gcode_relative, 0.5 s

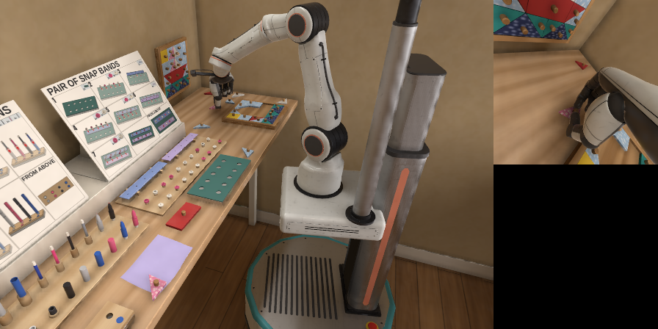R 500 -425 29, 1 -5 -100, 25 -97 5, 0, tips 24 51 154, 26 81 156, 9 62 99, -14 58 89, -30 56 80. Base. Camera 192 991 640, 10 -84 -54, -99 -12 0

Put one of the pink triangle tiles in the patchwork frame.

G91 G1 X-30.0 Y2.0 Z26.3 A0.0 B-0.4 C16.4 S0.0
M100 (middle) 0.1 0.1 -1.0
